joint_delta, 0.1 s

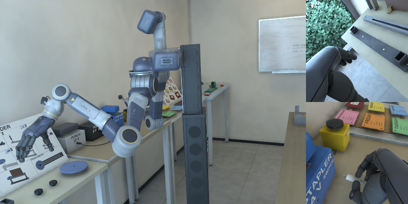R joints 39 16 8 88 -27 -63 78, 392 -613 57, 48 -20 -86, -38 -92 0, 1, tips 17 34 106, 19 56 108, 6 44 66, -10 42 59, -21 41 53. L joints 79 58 -56 102 29 -98 47, 444 510 242, 7 0 -100, -58 -81 -4, 96, tips 15 12 123, 21 -106 124, 4 -106 125, -13 -107 122, -28 -104 102. Torso joints 591. Base. Camera -167 1441 610, 17 -96 -20, -98 -16 -7

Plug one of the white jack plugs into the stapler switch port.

R518508506455525553467499t500504498i501495497m500500497r499501498l500500499 L500500500500500500500500 B500500500
